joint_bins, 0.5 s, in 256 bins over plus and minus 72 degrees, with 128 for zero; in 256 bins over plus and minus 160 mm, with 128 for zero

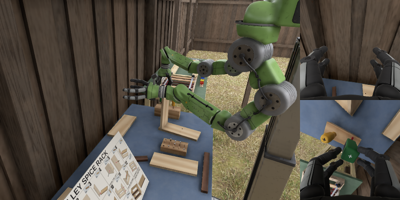R joints 10 25 36 43 133 129 82, 619 -298 230, 2 -1 -100, 76 65 1, 39, tips 18 -28 146, 18 26 146, -18 26 146, -18 -26 146. L joints -18 -42 59 85 92 45 -29, 583 195 402, 94 33 2, 33 -94 1, 113, tips 18 65 146, 18 -64 147, -18 -64 147, -18 65 147. Torso joints 838. Base. Camera 50 965 790, 43 -79 -43, -87 -49 3

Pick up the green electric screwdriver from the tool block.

128 133 109 127 141 106 145 85 128 128 128 128 128 128 128 128 128 128 128 128 128 128 128 128 128 128 128 229 128 128 128 128 128 128 128 128 128 128 128 128 128 128 128 128
